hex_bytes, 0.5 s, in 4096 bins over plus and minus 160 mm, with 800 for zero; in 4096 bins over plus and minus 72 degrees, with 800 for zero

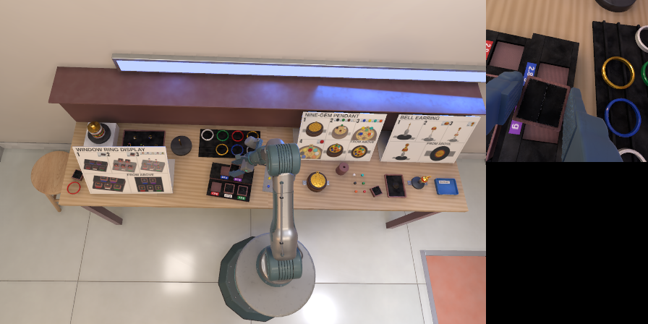R 22 1530 572, -55 83 12, 24 2 97, 49. Base. Camera 1630, 4 93 36, 100 -4 0

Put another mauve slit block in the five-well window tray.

8D08028E382B7FD79090F800800800
